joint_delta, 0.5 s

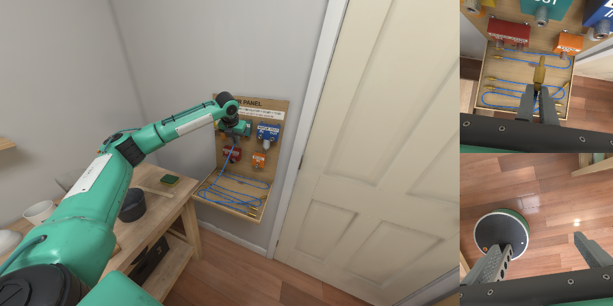R joints 6 137 -17 129 126 -58 18, 370 -443 306, 0 0 -100, 0 -100 0, 110. L joints 89 45 -72 89 73 -89 41, 726 290 336, 41 -1 -91, 0 -100 1, 9. Torso joints 715. Base. Head 26 32. Camera 135 38 668, 77 37 -53, 43 -90 0

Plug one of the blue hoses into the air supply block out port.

R501500499501500500500500 L499471498442486512476491 B500500500
